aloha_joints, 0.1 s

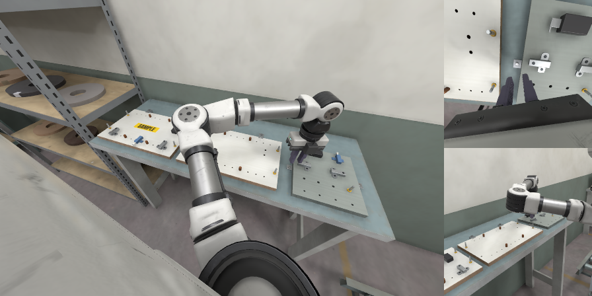R joints -52 100 83 110 78 93 92, 697 -36 54, 0 0 -100, 48 -88 0, 20. Torso joints 578. Base. Head 28 46. Camera 241 38 493, 62 33 -72, 47 -88 0
[-0.906, 1.753, 1.442, 1.927, 1.354, 1.627, 1.602, 0.18, 0.578, 0.000, 0.000, 0.000, 0.492, 0.798]

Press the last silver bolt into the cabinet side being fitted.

[-0.777, 1.765, 1.455, 1.905, 1.348, 1.611, 1.498, 0.18, 0.578, 0.000, 0.000, 0.000, 0.492, 0.798]
